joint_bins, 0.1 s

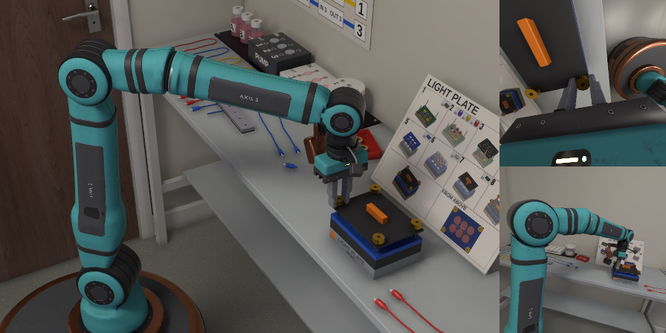R joints 34 -1 101 0 80 -130, 549 -325 113, 0 0 -100, -99 -10 0, 23. Base. Camera -118 -1504 1110, 30 77 -56, 93 -37 -2

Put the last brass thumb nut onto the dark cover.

128 128 128 128 128 170 0 128 128 128
